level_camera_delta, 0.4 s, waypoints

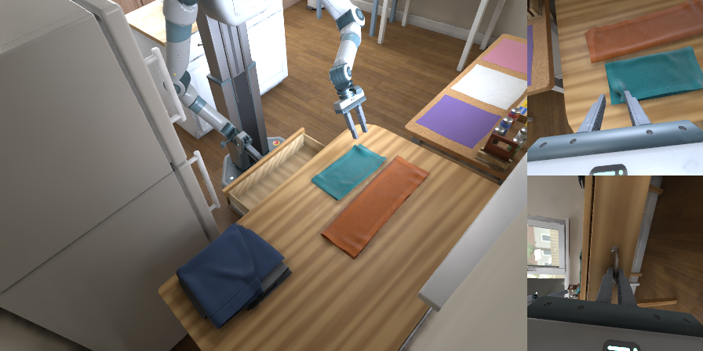R -149 1187 1079, 67 27 -69, -19 96 20, 11. L 282 1016 1044, 30 86 -41, -81 0 -59, 45. Base. Camera 1882, -9 76 64, 99 12 0

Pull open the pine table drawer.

R485500511500500501489 L499500500500500500500 B500500500
